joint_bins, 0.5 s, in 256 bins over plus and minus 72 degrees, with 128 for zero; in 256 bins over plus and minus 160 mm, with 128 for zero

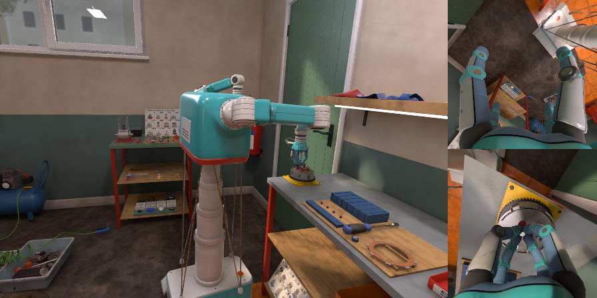R joints 84 30 -86 82 -91 76 -84, 485 -77 97, 0 -1 -100, 89 -46 1, 6, tips 0 -9 122, 11 0 122, 0 10 122, -11 0 122. L joints 53 93 -20 129 -64 106 -34, 299 363 330, 0 0 -100, 0 -100 0, 126, tips 0 73 123, 73 0 123, 0 -73 123, -73 0 123. Torso joints 467. Base. Camera -366 -1096 482, 36 90 -24, 93 -36 3

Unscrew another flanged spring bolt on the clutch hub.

128 128 128 128 128 128 22 0 128 128 128 128 128 128 128 128 128 128 128 128 128 128 128 128 128 128 128 255 128 128 128 128 128 128 128 128 128 128 128 128 128 128 128 128
